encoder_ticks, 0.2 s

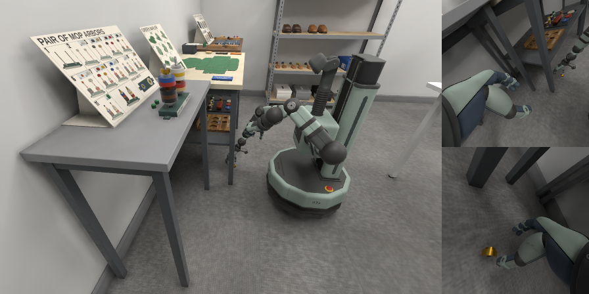R joints 79 25 21 66 -17 5 -61, 539 -229 60, 1 0 -100, 85 53 0, 62, tips 12 2 105, 20 77 106, 5 76 105, -8 34 56. L joints 159 65 64 103 76 -41 -56, 406 260 636, -15 -30 -94, -91 42 1, 44, tips 13 -11 104, 20 -68 106, 5 -68 105, -8 -34 55. Torso joints 145. Base. Camera 477 1101 1150, 9 -81 -57, -99 -11 0
2942,2331,2284,2794,1855,2103,1350,62,12,2,105,20,77,106,5,76,105,-8,34,56,3859,2785,2780,3223,2907,1578,1415,44,13,-11,104,20,-68,106,5,-68,105,-8,-34,55,145,0,0,2048

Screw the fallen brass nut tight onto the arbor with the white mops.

2889,2312,2293,2723,1846,2087,1361,62,13,2,105,20,77,106,5,76,105,-9,34,55,3859,2785,2780,3224,2907,1579,1415,44,13,-10,105,20,-68,106,5,-69,105,-8,-34,55,145,0,0,2048
